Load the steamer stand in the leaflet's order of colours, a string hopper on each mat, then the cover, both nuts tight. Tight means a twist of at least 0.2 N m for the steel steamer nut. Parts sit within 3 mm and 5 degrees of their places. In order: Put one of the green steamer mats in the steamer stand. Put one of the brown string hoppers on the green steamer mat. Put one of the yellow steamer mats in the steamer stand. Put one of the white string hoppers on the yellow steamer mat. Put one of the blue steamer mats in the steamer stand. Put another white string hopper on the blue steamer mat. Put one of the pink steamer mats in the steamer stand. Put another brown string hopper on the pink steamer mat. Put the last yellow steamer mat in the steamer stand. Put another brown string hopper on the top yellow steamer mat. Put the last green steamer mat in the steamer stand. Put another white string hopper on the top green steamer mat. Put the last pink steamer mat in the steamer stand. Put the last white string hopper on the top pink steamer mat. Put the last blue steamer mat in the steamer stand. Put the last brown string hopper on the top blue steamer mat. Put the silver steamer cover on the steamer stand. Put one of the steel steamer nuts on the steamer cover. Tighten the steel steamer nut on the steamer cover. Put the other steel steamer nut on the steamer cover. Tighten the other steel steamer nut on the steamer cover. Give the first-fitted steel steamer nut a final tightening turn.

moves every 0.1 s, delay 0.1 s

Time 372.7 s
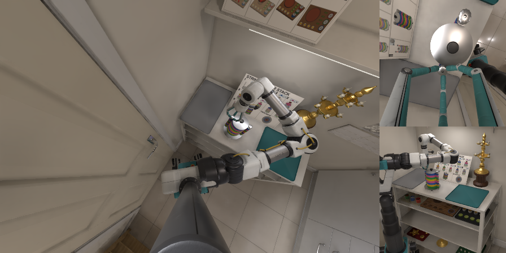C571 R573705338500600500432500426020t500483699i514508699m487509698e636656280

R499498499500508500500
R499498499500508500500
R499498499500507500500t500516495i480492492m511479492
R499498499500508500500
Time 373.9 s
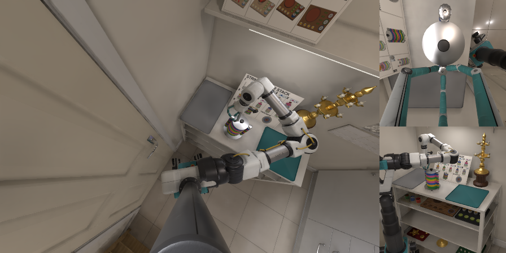C571 R573705338500600500413500452020t500483699i514508699m487509698e636656280

R499498499500508500500
R499498499500508500500
R499498499500508500500
R499498499500508500500
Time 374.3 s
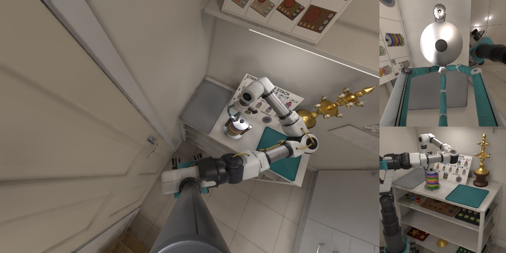C571 R573705338500600500409500459020t500483699i515507699m487509698e635656280

R499498499500508500500
R499498499500508500500
R499498499500508500500
R499498499500508500500
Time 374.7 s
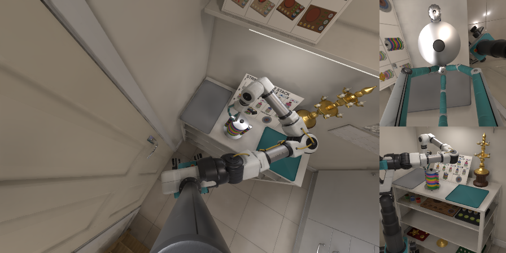C571 R573705338500600500406500466020t500483699i515507699m487509698e635656280

R499498499500508499500
R499498499500508499500
R499498499500508500500
R500498499500508500500i478494492m510478493
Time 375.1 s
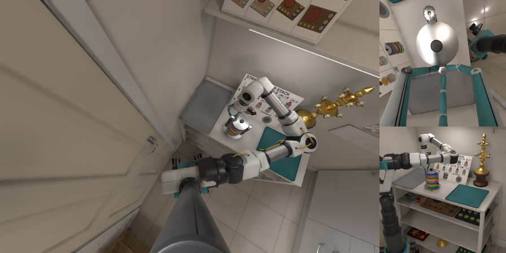C571 R573705338501600500403501474020t500483699i515507699m487509698e635657281

R500498499500509500500
R499498499500513500500
R499498499500516500500
R499498499500516500500
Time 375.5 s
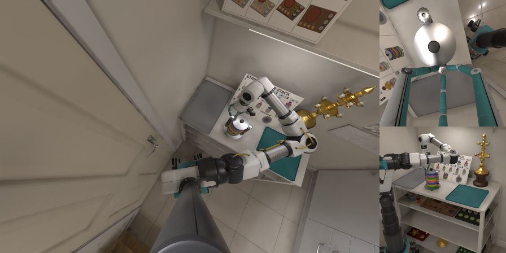C571 R573705338500600500401500484020t500483699i515507699m487509698e635657281

R499498498500513500500
R499498498500510500500
R499498498500509500500
R499498499500499500500t501515495i479495493m509479493
